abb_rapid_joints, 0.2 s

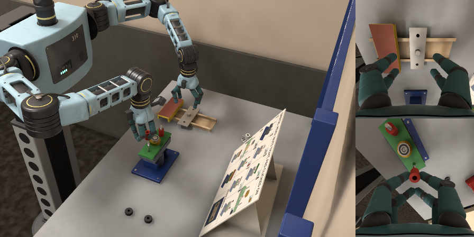R joints 95 31 -97 104 -87 85 -77, 442 -70 194, 0 0 -100, 86 -52 0, 14, tips 19 -15 131, 19 15 131, -19 6 128, -19 -6 128. L joints 93 64 -111 107 -95 72 43, 448 294 100, 1 0 -100, 100 -1 1, 70, tips 19 43 131, 19 -43 131, -19 -43 131, -19 43 131. Torso joints 779. Base. Camera 942 -877 1035, -32 71 -63, 90 43 1
T_ROB_R: MoveAbsJ [95.3,30.9,-96.7,103.6,-86.7,84.7,-76.6], vmax, fine, tool0;
T_ROB_R: g_MoveTo 13.5;
T_ROB_R: Set_thumb [18.8,-14.7,131.2];
T_ROB_R: Set_index [18.6,15.0,131.2];
T_ROB_R: Set_middle [-18.6,6.2,128.4];
T_ROB_R: Set_ring [-18.6,-6.2,128.4];
T_ROB_L: MoveAbsJ [92.9,64.1,-111.1,107.2,-94.8,71.5,43.0], vmax, fine, tool0;
T_ROB_L: g_MoveTo 69.9;
T_ROB_L: Set_thumb [18.6,43.4,131.4];
T_ROB_L: Set_index [18.6,-42.7,131.0];
T_ROB_L: Set_middle [-18.6,-43.1,131.0];
T_ROB_L: Set_ring [-18.6,43.1,130.9];
Set_torso [779.3];
Set_base [0.0,0.0,0.0];

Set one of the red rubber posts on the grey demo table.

T_ROB_R: MoveAbsJ [97.7,35.5,-95.9,106.5,-84.6,86.6,-59.9], vmax, fine, tool0;
T_ROB_R: g_MoveTo 0.3;
T_ROB_R: Set_thumb [18.8,-6.2,128.4];
T_ROB_R: Set_index [18.6,2.0,125.9];
T_ROB_R: Set_middle [-18.6,0.7,126.5];
T_ROB_R: Set_ring [-18.6,-0.6,126.5];
T_ROB_L: MoveAbsJ [98.1,67.1,-109.4,112.2,-91.5,77.4,44.4], vmax, fine, tool0;
T_ROB_L: g_MoveTo 70.0;
T_ROB_L: Set_index [18.6,-43.6,130.9];
T_ROB_L: Set_middle [-18.6,-43.4,131.0];
T_ROB_L: Set_ring [-18.6,43.3,130.8];
Set_torso [778.3];
Set_base [0.0,-0.1,0.0];
